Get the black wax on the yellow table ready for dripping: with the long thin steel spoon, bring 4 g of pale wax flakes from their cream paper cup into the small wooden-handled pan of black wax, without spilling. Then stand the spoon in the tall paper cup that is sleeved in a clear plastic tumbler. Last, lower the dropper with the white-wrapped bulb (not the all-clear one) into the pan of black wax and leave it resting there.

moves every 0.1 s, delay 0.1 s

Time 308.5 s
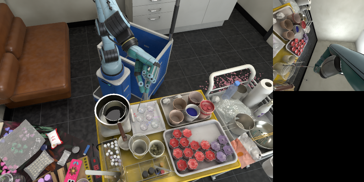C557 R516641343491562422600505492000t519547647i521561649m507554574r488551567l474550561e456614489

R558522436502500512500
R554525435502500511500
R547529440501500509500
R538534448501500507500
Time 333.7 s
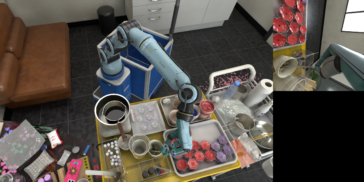C557 R534686297428561466556523421000t518547647i520561649m507554574r488551567l474550561e497642429

R504504495505504504500
R504504496505502504500
R506504497505500504500
R506504498504498504500
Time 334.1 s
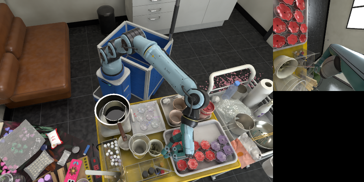C557 R535687295424559473551530419000t518547647i520561649m507554574r488551567l474550561e501649423

R507503499503497503500
R506503500503496503500
R506503500503496503500t505518494
R506504500504495503500
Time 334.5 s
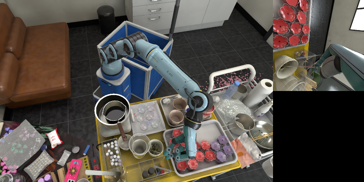C557 R537688295422557474552535422000t518547647i520561649m507554574r488551567l474550561e504652421

R507504500504495503500
R507504500504495503500
R507504499504496503500
R506504499503496503500
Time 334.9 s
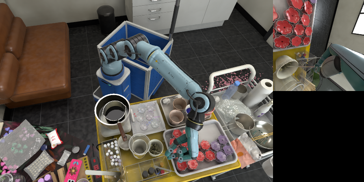C557 R540690294422556472555540427000t519547647i520561649m507554574r488551567l474550561e505654420

R506504499503496503500
R506504500503495503500
R507503500504495503500
R507503500504495503500
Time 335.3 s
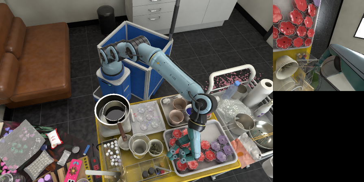C557 R542691294421554470557544431000t519547647i520561649m507554574r488551567l474550561e507656418

R507504500504496503500
R506504500503496503500
R506504500503496503500
R506502500503495502500
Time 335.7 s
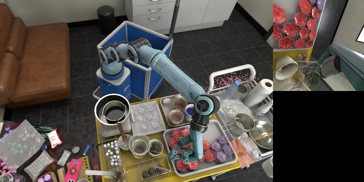C557 R544692294421553468559549436000t519547647i520561649m507554574r488551567l474550561e508659417

R506503501503495502500
R505502502503494502500
R505502504502494502500
R505501505501493502500
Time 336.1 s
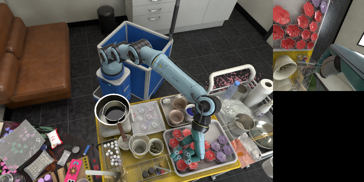C557 R546693294422552465561553441000t519547648i520561649m507554574r488551567l474550561e509659416

R505500506501493501500
R505499506501492501500
R505499506501492501500
R505500507501493501500
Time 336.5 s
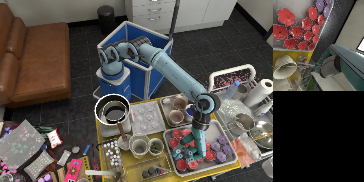C557 R548693295424551460564555447000t519547648i520561649m507554574r488551567l474550561e508656419

R505499507501493501500
R505500507501493501500
R505500506501492501500
R505499507501492501500
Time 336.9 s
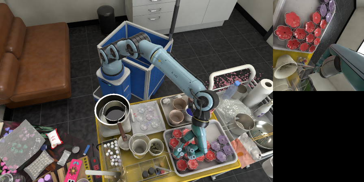C557 R549693297426550454568557453000t519547648i520561649m507554574r488551567l474550561e507653422

R504500506501492501500
R504500506501493501500
R504500506501493501500
R505501507501493502500
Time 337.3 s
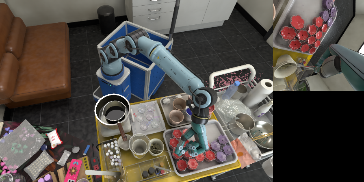C557 R551693299430549448571558459000t519547648i520561649m507554574r488551567l474550561e505650425

R505500508501493502500
R505500508501492503500
R505501507501492503500
R505501507501492503500
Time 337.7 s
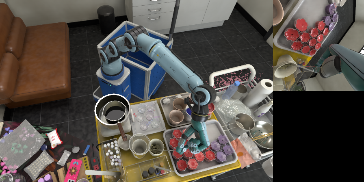C557 R553693301433548443572560466000t519547648i520561649m507554574r488551567l474550561e504647427

R505501507501492503500t503518493
R505501508501492504500
R505502508502493504500
R505501508502493504500
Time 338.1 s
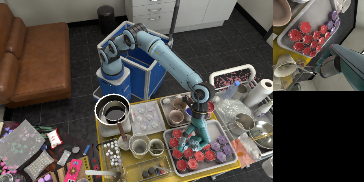C557 R555694303437546438572563473000t519547647i520561649m507554574r488551567l474550561e504645430

R505501508501493504500
R505502508501492504500
R506502508501492504500
R506502508502492505500
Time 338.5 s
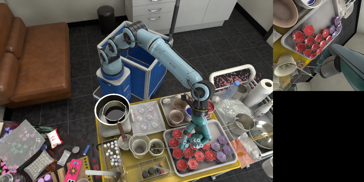C557 R557694305440544433571567480000t519547647i520561649m507554574r488551567l474550561e503644432

R507504510502491507500
R508506511501490509500
R509508513501489512500
R510508513501489513500
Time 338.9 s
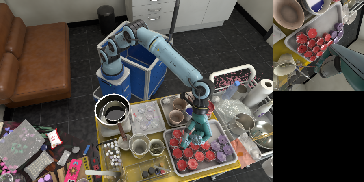C557 R559695308444541428568573488000t519547647i520561649m507554574r488551567l474550561e504642434

R508507510501492510500
R505504506
hold
hold
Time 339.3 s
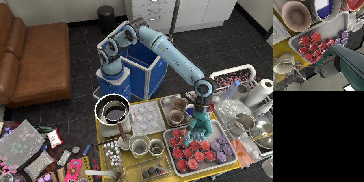C557 R562697311447535423560580495000t519547647i520561649m507554574r488551567l474550561e505642436

R500500500500500501500
hold
hold
hold
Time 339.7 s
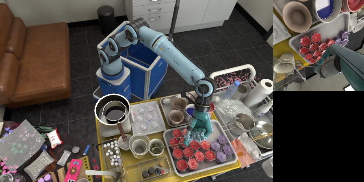C557 R562697311447535423559581495000t519547647i520561649m507554574r488551567l474550561e506642436

Rt502517493i502487495
hold
hold
R502500504500496503500
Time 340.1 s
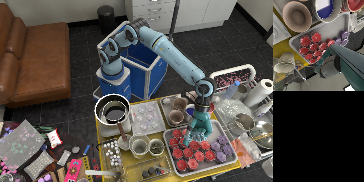C557 R562697311446535423559581495000t519546647i520560649m507554574r488551567l474550561e506643435

R505501509500492507500
R507495515500487509500
R507488519500485509500
R504484516499487507500
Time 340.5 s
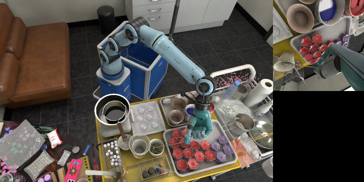C557 R563697313450532419554584499000t519546647i520560649m507554574r488551567l474550561e505641437

R502489510
R501495504500496502500
hold
hold
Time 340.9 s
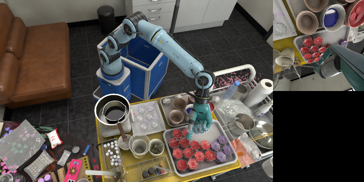C557 R565693317458528414549587505000t519546647i520560649m507554574r488551567l474550561e503638442

hold
hold
hold
R503482502503499502500
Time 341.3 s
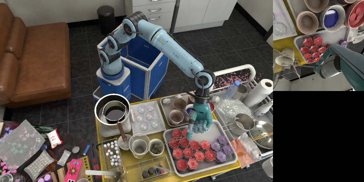C557 R565693317458528414549587505000t519546647i520560649m507554574r488551567l474550561e503638442

R505464504506498503500
R503453511508498504500
R496456520508498504500
R486464534506498503500
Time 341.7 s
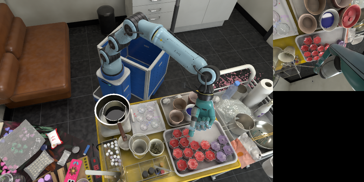C557 R566685318459531414546588510000t519546647i520560649m507554574r488551567l474550561e504638441

R477472545505499502500
R470477553504499501500
R466481556504499501500
R464483558
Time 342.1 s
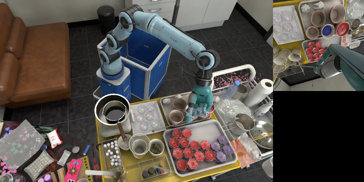C557 R560675331460535415543589517000t519546647i520560649m507554574r488551567l474550561e497631450

R463484558503500500500
R460485551503500500500
R455486541504500498500
R446488525503500496500
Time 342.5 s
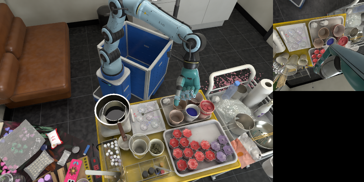C557 R548669349461537416543588519000t519546647i520560649m507554574r488551567l474550561e484622465

R439489510503501494500
R435489499502501491500
R435486493502501488500
R439479492501503481500
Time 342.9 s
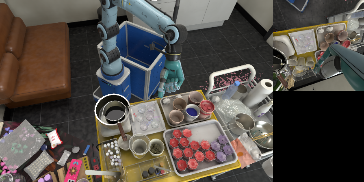C557 R530666355463542417548585522000t519546647i520560649m507554574r488551567l474550561e469617476

R444473493499504473500
R448468494498505466500
R450466496497505461500
R450467497497506459500
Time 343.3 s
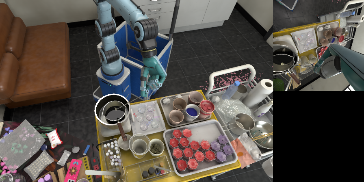C557 R512659352473551418569569520000t519546647i520560649m507554574r488551567l474550561e458615486

R449470498496506458500
R447475499496506458500
R444481500496507458500
R442488501496507458500
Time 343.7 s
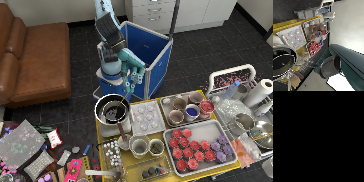C557 R496650352493557418594531514000t519546647i520560649m507554574r488551567l474550561e453615499

R441495502496507458500
R441503503496506458500
R441510504496506457500e507498494
R441517504496507457500
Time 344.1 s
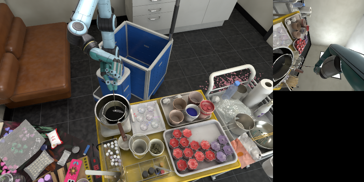C557 R479647352513552416599485506000t519546647i520560649m507554574r488551567l474550561e456615504

R444520504496507460500
R459517503497505471500
Rt501518493i502489496
hold
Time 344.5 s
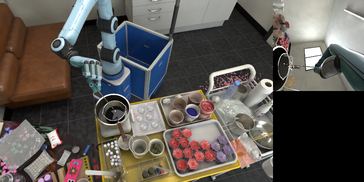C557 R461651354528540413583444501000t519546647i520560649m507554574r488551567l474550561e456615499

hold
hold
hold
hold
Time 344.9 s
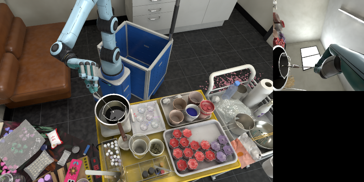C557 R459652354529538412580440501000t518546647i520560649m507554574r488551567l474550561e456615498

hold
R501500501
hold
hold
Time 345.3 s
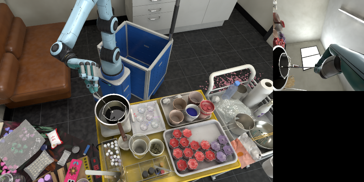C557 R460653354529538412580440501000t517546647i520560649m507554574r488551567l474550561e456615498

hold
R517483496502500507500
R534466491504500514500
R551458482505500520500t504518494
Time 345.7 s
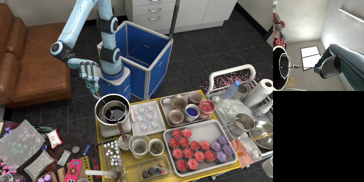C557 R461652354529539412581441501000t517546647i520560649m507554574r488551567l474550561e456615498

R559463474506500521500
R565472468505500521500
R567480463505500521500
R568488460505500521500
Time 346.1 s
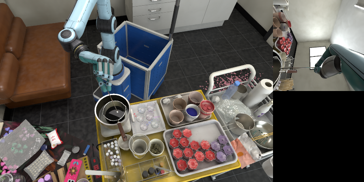C557 R478641346519550416592461498000t517546647i520560649m507554574r488551567l474550561e455614500

R568495457504500521500
R567502454504500521500
R565508452504500520500
R562514450504500520500
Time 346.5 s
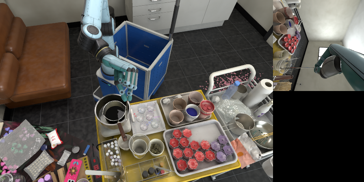C557 R499639333506558419599484496000t517546648i520560649m507554574r488551567l474550561e455615486

R559520450504500519500
R551529453504500517500
R540538458503500514500
R522546470502500508500
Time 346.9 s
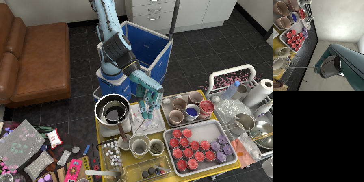C557 R517645317493563423600507496000t517546648i520560649m507554574r488551567l474550561e462618464

R508549483501500502500t505518493
R499537493
R497522498
hold
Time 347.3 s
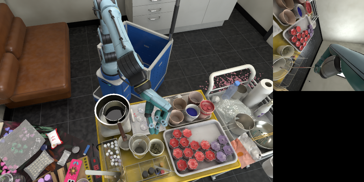C557 R522660310488564424599513496000t518546647i520560649m507554574r488551567l474550561e466621455

hold
R500501500
hold
R499509500500499499500
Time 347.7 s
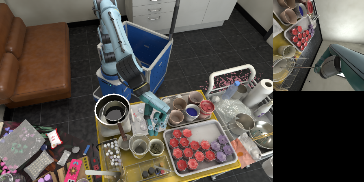C557 R522662310489564424599512496000t518546647i520560649m507554574r488551567l474550561e466621456

R496526500499499497500
R495539500
R496545500499500499500
R498542501499500502500
